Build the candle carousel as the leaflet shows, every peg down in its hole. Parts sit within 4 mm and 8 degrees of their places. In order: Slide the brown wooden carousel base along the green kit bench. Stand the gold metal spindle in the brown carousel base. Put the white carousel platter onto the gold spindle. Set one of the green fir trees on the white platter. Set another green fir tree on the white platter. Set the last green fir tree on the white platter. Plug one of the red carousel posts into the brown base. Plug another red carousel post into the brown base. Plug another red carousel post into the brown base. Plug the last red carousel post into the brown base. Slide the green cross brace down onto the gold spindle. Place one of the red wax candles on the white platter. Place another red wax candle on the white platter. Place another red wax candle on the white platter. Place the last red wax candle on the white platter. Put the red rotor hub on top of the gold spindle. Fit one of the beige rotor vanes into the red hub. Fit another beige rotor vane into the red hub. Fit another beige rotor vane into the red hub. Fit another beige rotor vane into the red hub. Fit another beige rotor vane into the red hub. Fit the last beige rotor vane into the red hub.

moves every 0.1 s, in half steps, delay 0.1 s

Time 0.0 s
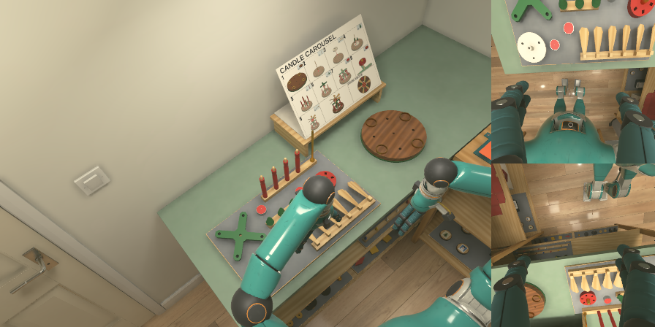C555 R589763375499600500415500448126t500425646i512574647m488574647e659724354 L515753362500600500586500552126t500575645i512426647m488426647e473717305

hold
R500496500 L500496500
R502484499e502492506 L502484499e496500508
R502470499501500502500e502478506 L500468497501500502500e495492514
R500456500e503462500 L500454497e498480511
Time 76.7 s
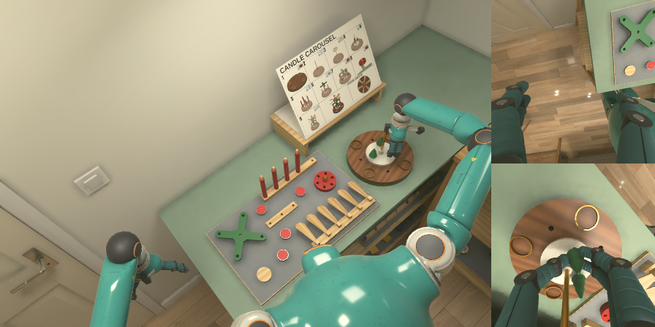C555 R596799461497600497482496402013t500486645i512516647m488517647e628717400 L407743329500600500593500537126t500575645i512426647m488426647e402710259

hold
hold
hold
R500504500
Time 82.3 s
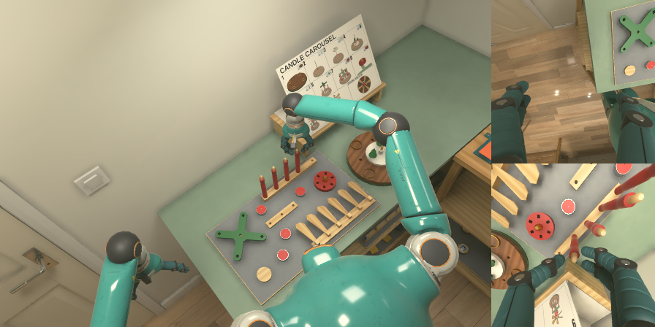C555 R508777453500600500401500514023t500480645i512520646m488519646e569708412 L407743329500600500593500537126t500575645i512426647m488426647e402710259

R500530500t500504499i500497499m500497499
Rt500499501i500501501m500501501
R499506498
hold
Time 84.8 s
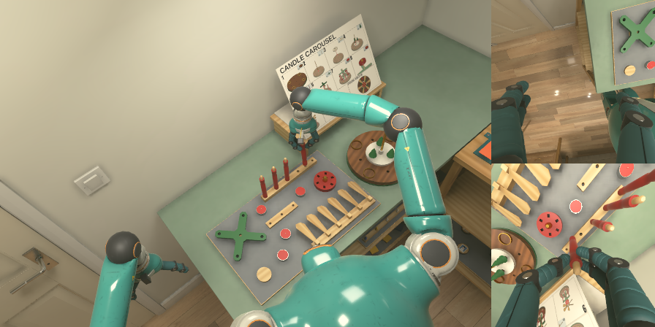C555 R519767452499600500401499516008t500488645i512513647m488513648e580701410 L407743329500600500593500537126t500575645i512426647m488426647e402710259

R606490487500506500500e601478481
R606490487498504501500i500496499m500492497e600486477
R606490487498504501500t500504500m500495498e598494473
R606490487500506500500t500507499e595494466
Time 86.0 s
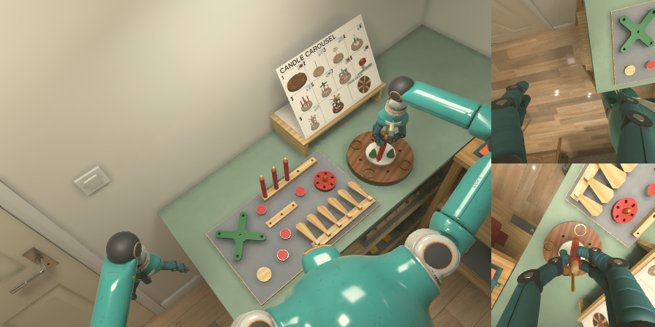C555 R587761446497600501404497528008t500487647i512512647m488513647e635703388 L407743329500600500593500537126t500575645i512426647m488426647e402710259

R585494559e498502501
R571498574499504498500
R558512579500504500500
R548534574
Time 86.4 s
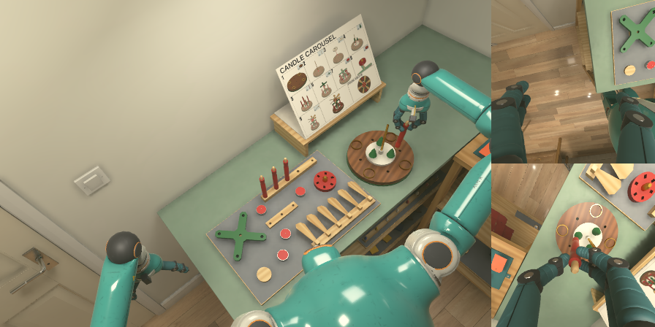C555 R603761461496600501405496531008t500487647i512512647m488513647e632704391 L407743329500600500593500537126t500575645i512426647m488426647e402711259

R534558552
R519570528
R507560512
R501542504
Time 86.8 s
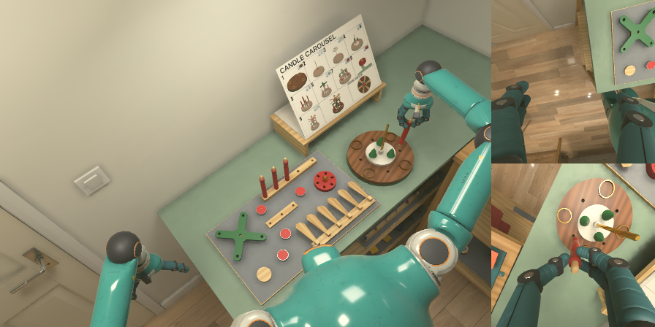C555 R609774468497600501405497531008t500487647i512512647m488513647e629708396 L407743329500600500593500537126t500575645i512426647m488426647e402711259

R500522500
R500508497500502500500
hold
hold
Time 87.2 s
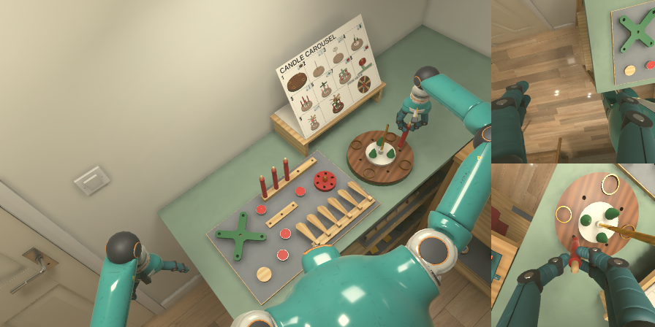C555 R609777468497600501405497532008t500487647i512512647m488513647e629709396 L407743329500600500593500537126t500575645i512426647m488426647e402710259

R498502501498500497500
R497504502495500494500e481494512
R497504502495500494500
R497502502496500495500
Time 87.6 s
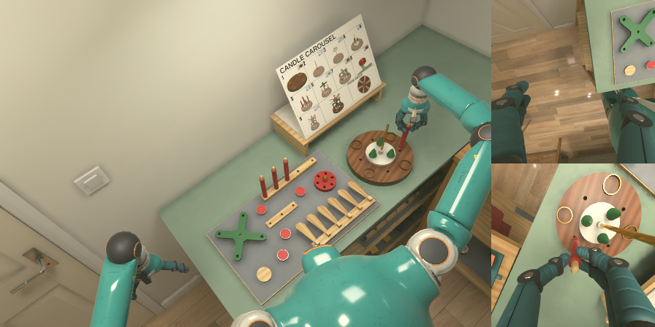C555 R608777469500600499405500532008t500487647i512512647m488513647e626709398 L407743329500600500593500537126t500575645i512426647m488426647e402710259

hold
hold
R500500500
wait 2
R500504500
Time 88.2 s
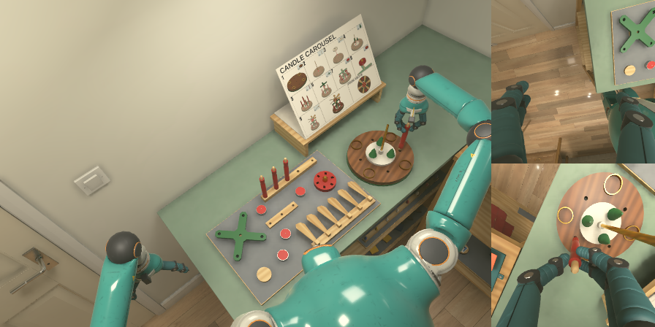C555 R608778469501600498405502532008t500487647i512512647m488513647e625709399 L407743329500600500593500537126t500575645i512426647m488426647e402710259

R500510500499500498500
R500512500
R500512500
R500514500
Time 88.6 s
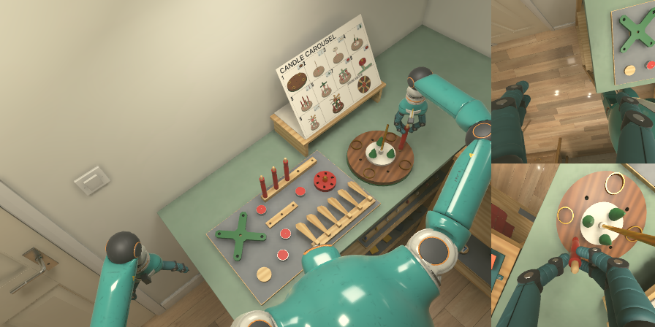C555 R608780469502600497405503532008t500487647i512512647m488513647e625710399 L407743329500600500593500537126t500575645i512426647m488426647e402710259

R500516500
R500518500
R499516498
R499510498
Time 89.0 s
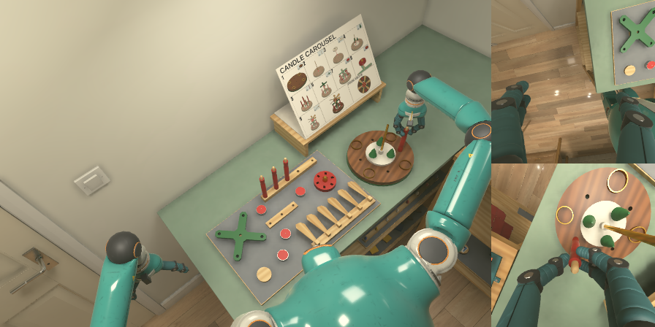C555 R608783469502600497405503532008t500487647i512512647m488513647e625711400 L407743329500600500593500537126t500575645i512426647m488426647e402710259

R500504500
Rt500500497i500498499m500495498
Rt500499498i500497499m500496499
Rt500499499i500498499m500497499
Rt500502500i500500501m500500501
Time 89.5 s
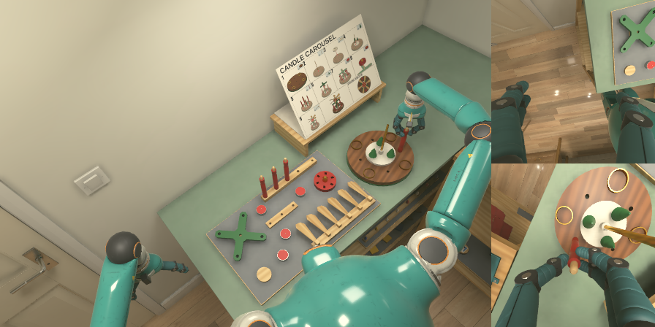C555 R608784469502600497405503532010t500485646i512511646m488511647e625711400 L407743329500600500593500537126t500575645i512426647m488426647e402710259

Rt500502501i500502500m500502500
Rt500500501i500503500m500504500
Rt500498501i500504500m500504500
Rt500496500i500505500m500505500
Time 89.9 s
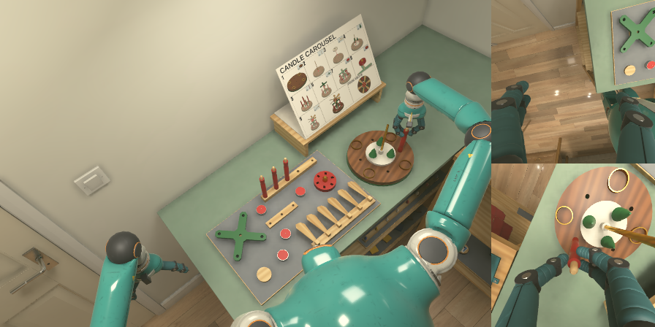C555 R608784469502600497405503532012t500485647i512514647m488514647e625711400 L407743329500600500593500537126t500575645i512426647m488426647e402710259

R500494500t500493499i500507500m500506500
R500472500t500495499i500504500m500504500
R500446500t500498499
R500424500
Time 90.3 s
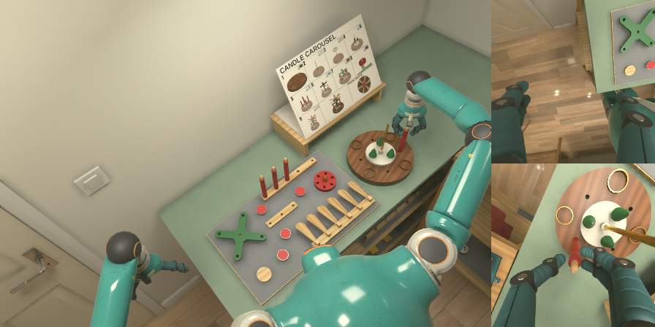C555 R608780469502600497405502532024t500479646i512520647m488520647e625709399 L407743329500600500593500537126t500575645i512426647m488426647e402710259

R497412502e491472494
R483410498e485466496
R464416492m500500499
R436438486
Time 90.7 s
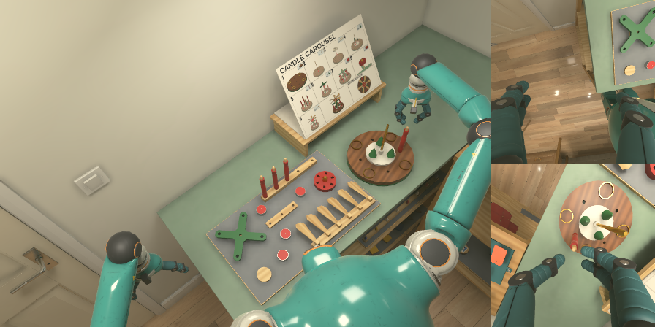C555 R606762468501600497405502532024t500479646i512520647m488520647e623703398 L407743329500600500593500537126t500575645i512426647m488426647e402711259

R411468482500500500500
R396494479
R390506478501500502500e468484511
R389512476e462484513
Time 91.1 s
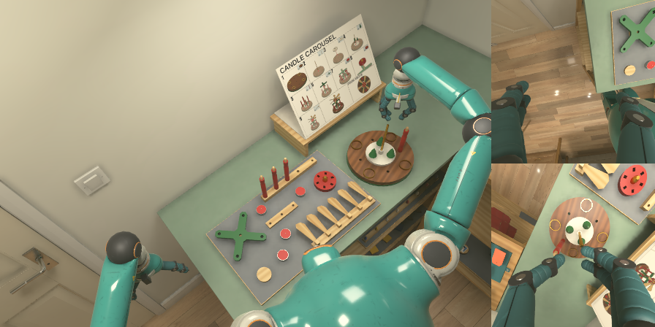C555 R586756464501600497405502531024t500479646i512520647m488520646e618700400 L407743329500600500593500537126t500575645i512426647m488426647e402711259

R391512475501500502500e455484517
R392512477
R392512477
R391514475501500502500
